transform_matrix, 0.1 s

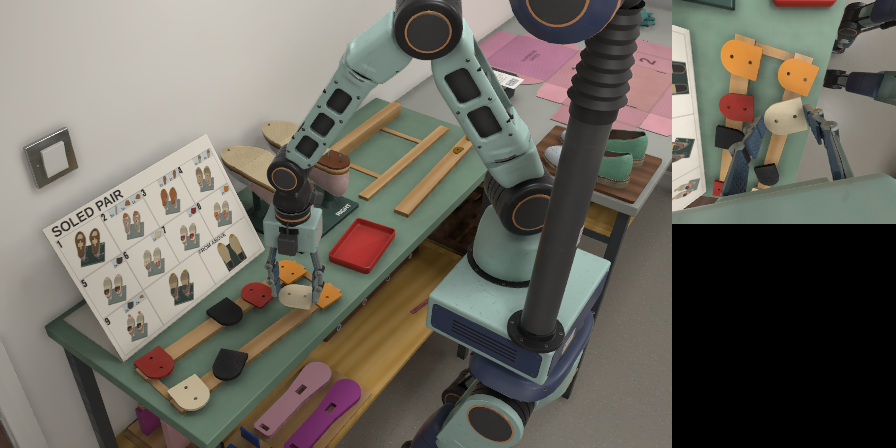R 362 203 72, 1 0 -100, -91 -42 -1, 66. Base. Camera -278 934 1006, 47 -63 -62, -80 -60 0
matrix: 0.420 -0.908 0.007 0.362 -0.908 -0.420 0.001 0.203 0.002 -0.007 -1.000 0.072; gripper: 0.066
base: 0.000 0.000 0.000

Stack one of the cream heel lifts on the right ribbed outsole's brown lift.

matrix: 0.634 -0.774 0.006 0.373 -0.774 -0.634 0.003 0.163 0.002 -0.007 -1.000 0.096; gripper: 0.059
